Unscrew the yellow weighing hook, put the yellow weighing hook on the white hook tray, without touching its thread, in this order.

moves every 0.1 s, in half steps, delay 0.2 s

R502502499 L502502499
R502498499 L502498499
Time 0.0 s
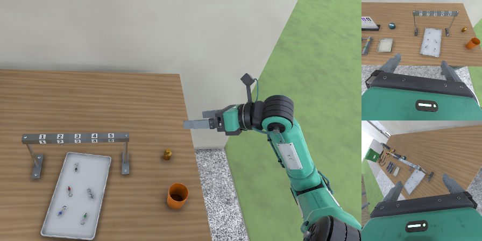C550 R530651374421555526554544572110e631693349 L441659278488563577599514504110e445683163

R502490499e500486503 L502488499e498486501
R502478499e500474500 L502476499e500474500
R502466499e500464497 L503466500e500464500
R503456498e500456503 L503458500e498456501
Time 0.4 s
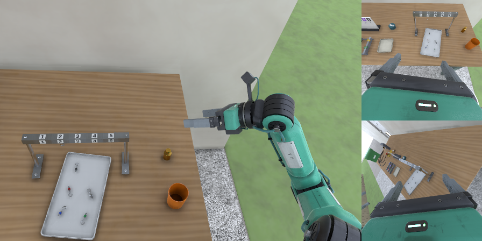C550 R530647374421555526554544572110e631691349 L441655278488563577599514504110e445680163

R502448499e497448510 L502448499e495452504
R502450499e499448508 L502448499e495452504
R502454499e499452506 L502454499e497454502
R502460499e500458500 L502462499e500458500
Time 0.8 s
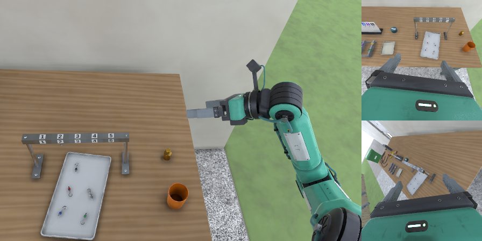C550 R530638374421555526554544572110e630680350 L441645278488563577599514504110e445670163

R502458499e498456501 L502458499e500456500
R502458499e501456502 L503456498e498456501
R503460500e500458500 L503460498e500458500
R503462500e500458500 L502462499e500458500
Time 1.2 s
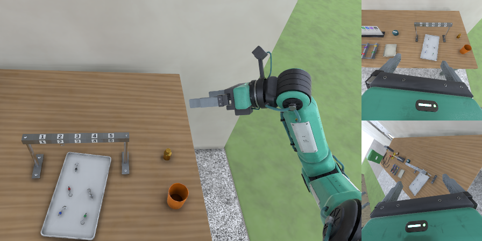C550 R530627374421555526554544572110e630671350 L442634278488563577599514504110e444661163

R502460499e500458500 L502460499e498458501
R502460499e500456500 L502458499e498456501
R502460499e500456500 L502460499e500458500
R502458499e500456500 L502460499e500456500
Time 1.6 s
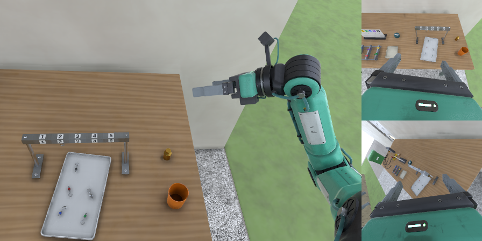C550 R530619374421555526554544572110e630662350 L442627278488563577599514504110e444652163

R502456499e500454503 L502456499e498454501
R502458499e500456503 L502458499e498456501
R502462499e500460500 L502462499e500460500
R502470499e501466492 L502470499e505464496
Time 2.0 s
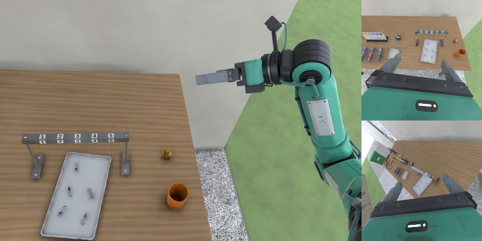C550 R530609374421555526554544572110e630653350 L441616278488563577599514504110e444643163

R503484498e503478490 L503482500e505474496
hold
hold
hold
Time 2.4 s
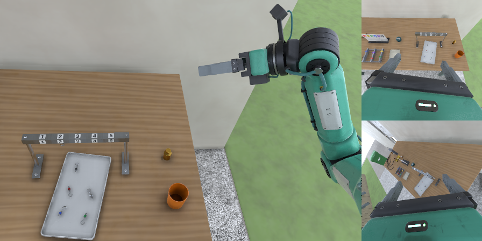C550 R530606374421555526554544572110e631648348 L442613278488563577599514504110e445637163

hold
hold
R484514505502496503460
R464530513506492508460
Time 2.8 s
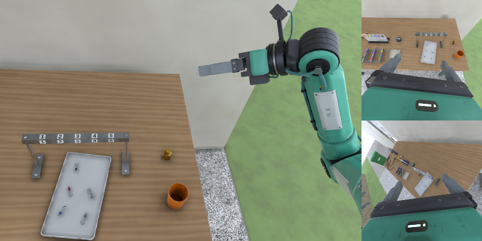C550 R530606374421555526554544572110e631648349 L441613278488563577599514504110e445638163

R449544516509488511460
R442550517509488511460
R431558515510486513460
R423564512511484514500
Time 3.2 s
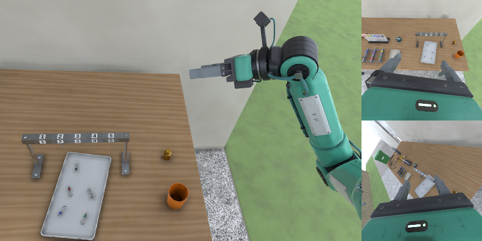C550 R518615377415547522544543578034e628654344 L442613278488563577599514504110e445638163

R421568508514486515500
R421570503514488515500
R422568494515488513500
R422568487517490512500
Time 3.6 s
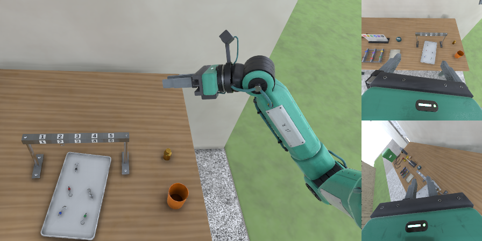C550 R503628379409538517533540585026e621661338 L441613278488563577599514504110e445638163

R420568481517490512500
R420566476517492509500
R424564470519492508500
R425564465519492508500
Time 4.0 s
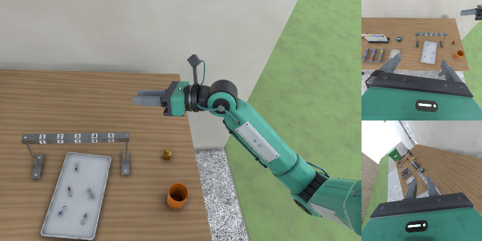C550 R485642375405528515524531592026e612668332 L441613278488563577599514504110e445637163

R425564462519494508500
R427564458519496508500
R429564457520498510500
R430566458520498510500
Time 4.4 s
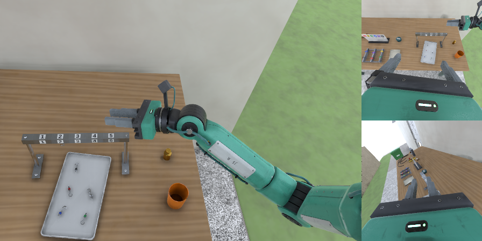C550 R469656367403521514518519597026e603673326 L441613278488563577599514504110e445637163

R435572462519502511500
R441576467518506514500
R449584474517510515500
R458588482515514516500
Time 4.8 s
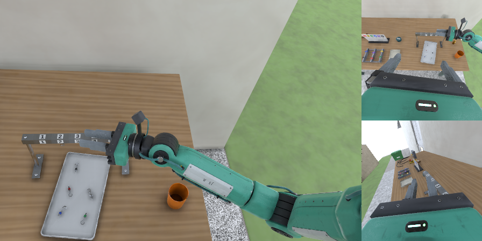C550 R453673358402509518519505598026e595676320 L441613278488563577599514504110e445637163

R472582494512516516500
R484572502509516515500
R493556508507514515500
R498542507504512512500
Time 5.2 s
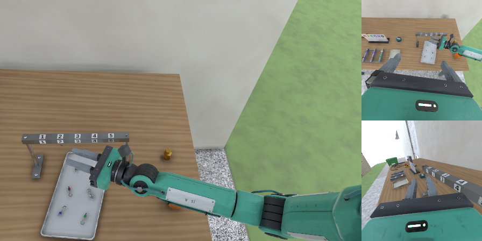C550 R447688357404497528528500596026e589676321 L441613278488563577599514504110e445637163

R501522504
hold
hold
R503502500
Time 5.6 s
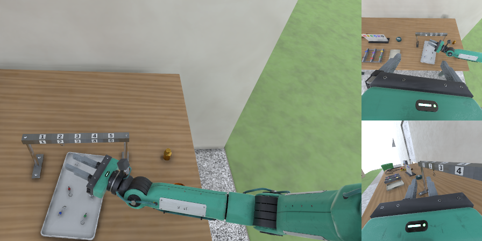C550 R446693358406491533533500594026e586675321 L441613278488563577599514504110e445637163

R500502503500500500488
R497504515500496500500
R494506528500494500500
R490506536500492500500
R488508537500490500500
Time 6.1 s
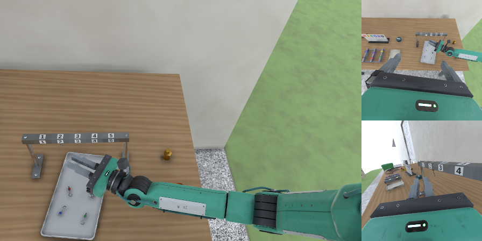C550 R445694361405491531531500595014e585673326 L441613278488563577599514504110e445637163

R486506541500490500500
R485508539500492500500
R486506531500494500500
R490504523500494500500
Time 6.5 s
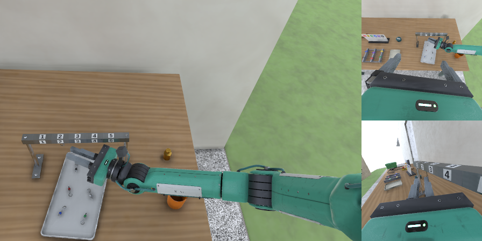C550 R442695368404491525525500597014e579665339 L441613278488563577599514504110e445637163

R495502514
hold
hold
hold
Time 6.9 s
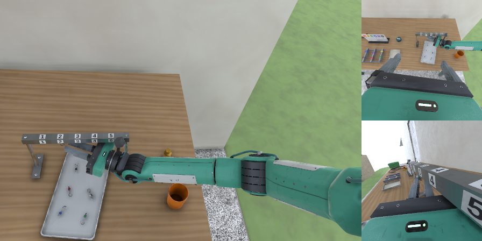C550 R440696373403491522522500598014e576662343 L441613278488563577599514504110e445637163

hold
hold
R503502498
hold
R503502500
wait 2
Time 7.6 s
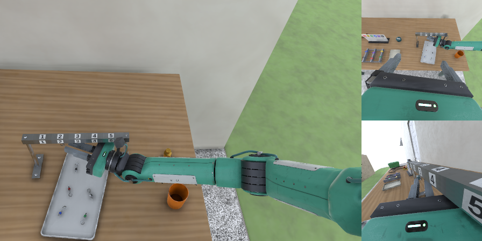C550 R440696372403491522522500598014e576662342 L441613278488563577599514504110e445637163

R493500498500504500500
R486500498500506500500
R482502499500506500500
R483502501500506500500e480510478
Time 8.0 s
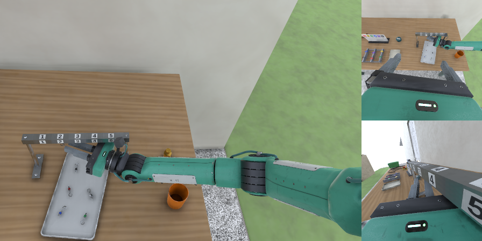C550 R438696372403491524524500597014e575663341 L441613278488563577599514504110e445637163

R490502500
R498502501
hold
hold
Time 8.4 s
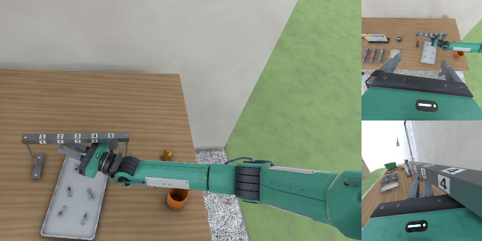C550 R436696372404491527527500596014e572665338 L441613278488563577599514504110e445637163

R502500499500500500486
hold
hold
hold
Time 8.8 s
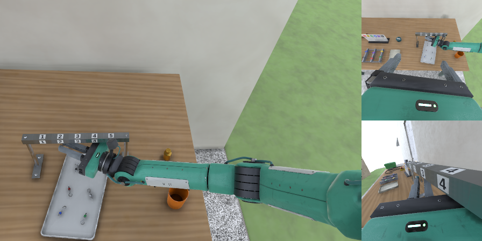C550 R436696372404491527527500596001e572665338 L441613278488563577599514504110e445637163

R502500499500504500500
R500498500501524502500
R500496500501546502500
R501496502501562502500e444554339
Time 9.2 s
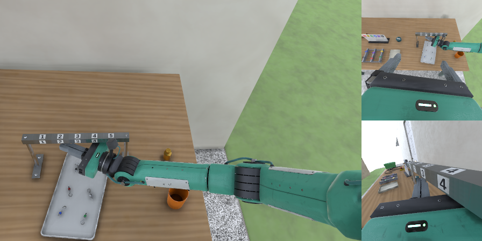C550 R436696373406491534534500594001e571668332 L442613278488563577599514504110e445637163

R504498505501574502500e415526348
R505498506501584502500
R508500507500590500500
R506500505500582500500 L503500500
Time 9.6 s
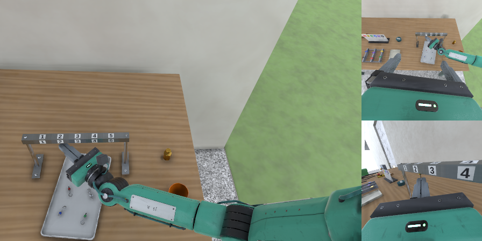C550 R436696373436491576576500565001e555674300 L441613278488563577599514504110e445637163

R505500504500564500500
R506500501500538500500
R506500501499516498500
hold
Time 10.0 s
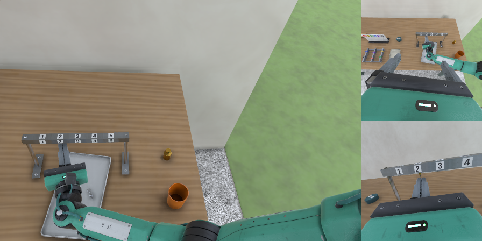C550 R437696373476491597597501525001e529660296 L441613278488563577599514504110e445637163

R504500502 L506500501
hold
R504500502501500502513
hold
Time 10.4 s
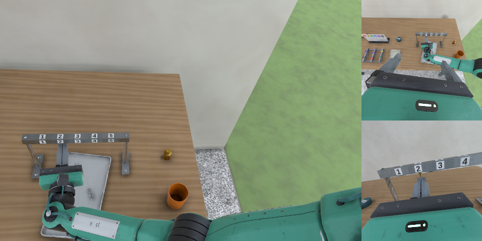C550 R437696373479492597598500521001e528659296 L441613278488563577599514504110e445637163

R503498498
R504498489
R505500481
R508502481500488500500
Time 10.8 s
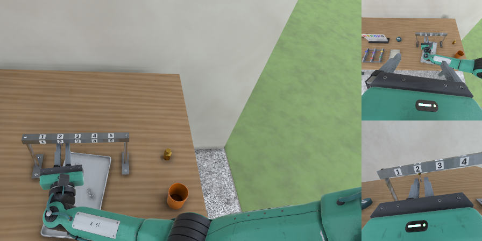C550 R437696373479491597598500521014e529660295 L441613278488563577599514504110e445637163

R512502483500470500500e586560484
R517502492500446500500e632578507
R516498501501422502500e661572548 L506500501
R513498507503414500500e656546594
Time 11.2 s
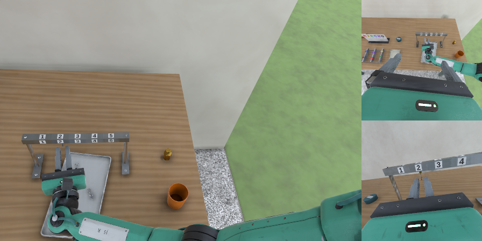C550 R438696369464492593593500536014e546671292 L441613278488563577599514504110e445637163

R509500508502418499500
R503500508500424500500
R500502510500432500500
R497504515502442499500
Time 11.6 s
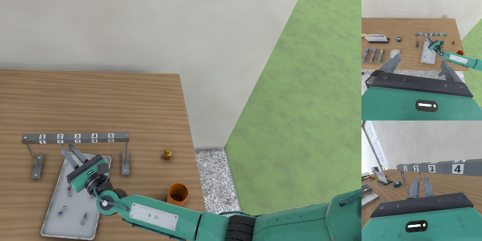C550 R440695370415490552552500585014e573675319 L441613278488563577599514504110e445637162

R494504515500464497500
R490502513
R485500507
R485498507
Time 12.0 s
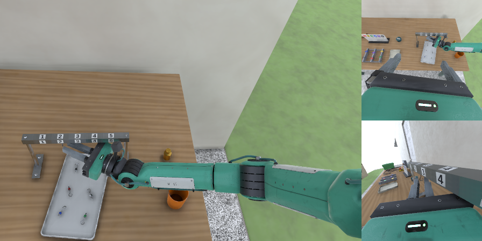C550 R439696372404491527527500596014e575663341 L441613278488563577599514504110e445637163

hold
hold
hold
R498500507
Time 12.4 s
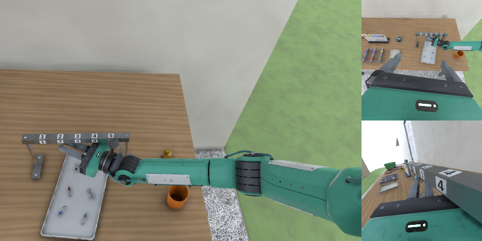C550 R436696373404492527527500596014e572662342 L441613278488563577599514504110e445637163

R493500508
hold
hold
hold
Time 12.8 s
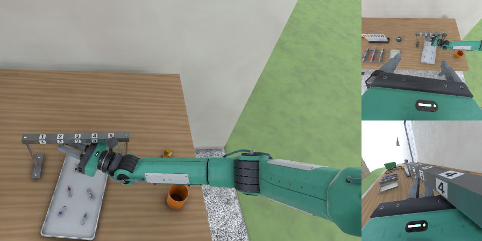C550 R435696373404492526527500596014e571661342 L441613278488563577599514504110e445637163

R507502499
R514502495
R521502491
R524500492
